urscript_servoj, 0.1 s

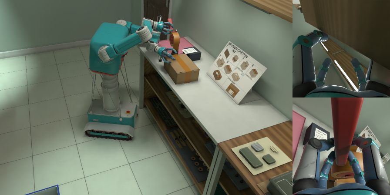R joints 128 23 -80 98 -137 90 4, 526 93 263, 97 12 -23, 14 -99 9, 26, tips 0 -18 123, 21 0 123, 0 21 123, -21 0 122. L joints 90 16 -66 96 2 -66 32, 556 -160 147, 85 -52 -11, 32 66 -68, 67, tips 0 41 123, 40 0 123, 0 -39 124, -40 0 123. Torso joints 247. Base. Camera 545 -1922 1112, -8 78 -61, 99 12 2
servoj([2.2380, 0.4077, -1.3990, 1.7030, -2.3941, 1.5642, 0.0746]) # right
rq_move(203) # right
set_thumb([0.000, -0.018, 0.123]) # right
set_index([0.021, 0.000, 0.123]) # right
set_middle([0.000, 0.021, 0.123]) # right
set_ring([-0.021, 0.000, 0.122]) # right
servoj([1.5734, 0.2717, -1.1560, 1.6783, 0.0405, -1.1560, 0.5520]) # left
rq_move(120) # left
set_thumb([0.000, 0.041, 0.123]) # left
set_index([0.040, 0.000, 0.123]) # left
set_middle([0.000, -0.039, 0.124]) # left
set_ring([-0.040, 0.000, 0.123]) # left
set_torso([0.247])
set_base([0.000, 0.000, 0.0000])

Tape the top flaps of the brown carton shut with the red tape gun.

servoj([2.2425, 0.4085, -1.4087, 1.7001, -2.3953, 1.5669, 0.0545]) # right
rq_move(232) # right
set_thumb([0.002, 0.011, 0.104]) # right
set_index([-0.022, 0.004, 0.086]) # right
set_middle([0.006, -0.023, 0.079]) # right
set_ring([0.016, 0.004, 0.092]) # right
servoj([1.5470, 0.2667, -1.1631, 1.6760, 0.0112, -1.1485, 0.5831]) # left
rq_move(108) # left
set_thumb([0.000, 0.046, 0.122]) # left
set_index([0.040, 0.000, 0.124]) # left
set_middle([0.000, -0.040, 0.124]) # left
set_ring([-0.040, 0.000, 0.124]) # left
set_base([0.000, 0.000, 0.0003])
